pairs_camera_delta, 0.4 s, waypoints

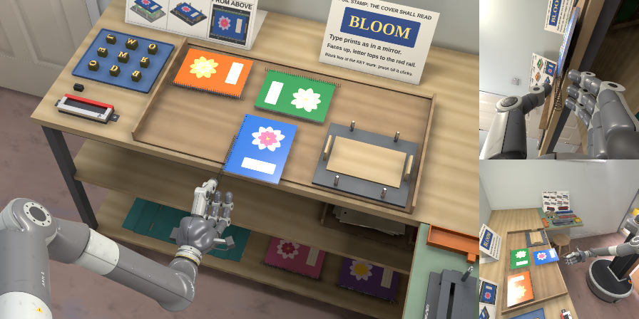R -65 84 1530, 29 -77 56, 21 63 75, 28, tips 0 -27 176, 30 25 178, 0 25 178, -30 24 178. Base. Camera 1303, -1 -59 -81

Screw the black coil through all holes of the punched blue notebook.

position x=+1 y=+1 z=+0 rotation rx=+0.5 ry=-0.9 rz=+0.7 grip=-9 thumb thumb_x=+0 thumb_y=+5 thumb_z=+0 index index_x=+0 index_y=-7 index_z=+0 middle middle_x=+0 middle_y=-4 middle_z=+0 ring ring_x=+0 ring_y=-4 ring_z=+0 | base forward=+0 left=+0 turn_left=+0.0
